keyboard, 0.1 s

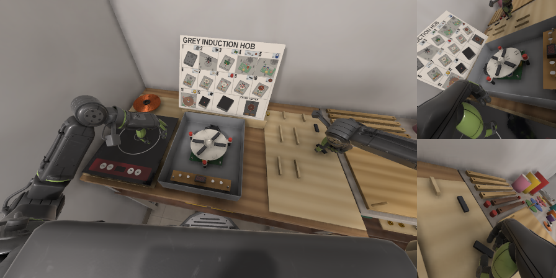R 509 536 321, 0 100 0, 94 0 35, 14, tips 18 26 106, 17 67 108, 6 44 74, -10 40 66, -21 39 59. L -204 441 315, 1 100 3, -83 3 -55, 37, tips 15 -21 124, 23 -73 125, 7 -72 125, -10 -40 66, -22 -39 60. Base. Head 3 55. Camera 550, 0 82 58, 100 0 0

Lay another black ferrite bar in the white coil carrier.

R> f2 x1 L> x1
